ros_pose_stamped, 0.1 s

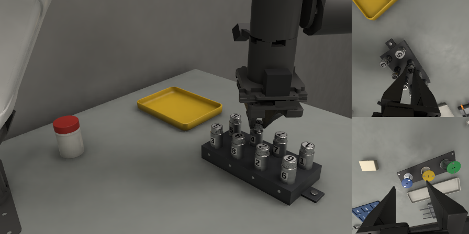R 399 -299 127, -6 -4 -100, -1 100 -4, 75. L 445 162 66, 0 1 -100, 84 -54 -1, 17. Camera 104 -183 328, 44 77 -47, 85 -52 -4
right_pose: {position: {x: 0.3988, y: -0.2987, z: 0.1270}, orientation: {x: 0.005, y: -0.999, z: 0.020, w: 0.028}}
right_gripper: {position: 0.0750}
left_pose: {position: {x: 0.4454, y: 0.1618, z: 0.0657}, orientation: {x: -0.876, y: -0.482, z: -0.002, w: 0.007}}
left_gripper: {position: 0.0167}

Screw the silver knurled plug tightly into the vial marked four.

right_pose: {position: {x: 0.3988, y: -0.2987, z: 0.1270}, orientation: {x: 0.006, y: -0.999, z: 0.020, w: 0.028}}
left_pose: {position: {x: 0.4454, y: 0.1618, z: 0.0659}, orientation: {x: -0.902, y: -0.432, z: -0.001, w: 0.007}}
left_gripper: {position: 0.0145}
